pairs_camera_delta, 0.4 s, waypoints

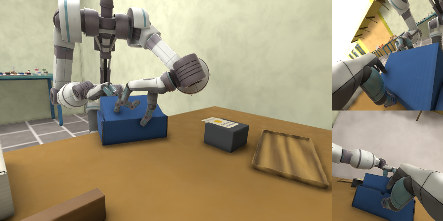R -197 -19 806, 70 69 -19, 32 -54 -78, 19, tips 21 30 153, 23 85 154, 9 54 93. L -123 13 662, -42 86 27, 89 45 -3, 55, tips 21 -7 153, 21 -111 154, 9 -54 92. Base. Camera 276, 4 -97 -24

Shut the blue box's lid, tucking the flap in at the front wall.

R: position x=-12 y=-13 z=+19 rotation rx=+0.0 ry=+0.0 rz=-0.1 grip=+2 thumb thumb_x=+0 thumb_y=+1 thumb_z=+0 index index_x=-1 index_y=+2 index_z=+1 middle middle_x=+0 middle_y=+0 middle_z=+0 | L: position x=-4 y=+6 z=+6 rotation rx=-1.3 ry=+4.6 rz=-4.1 grip=-1 thumb thumb_x=+0 thumb_y=+1 thumb_z=-1 index index_x=+3 index_y=+1 index_z=+1 middle middle_x=+0 middle_y=+0 middle_z=+0 | base forward=+0 left=+0 turn_left=+0.0
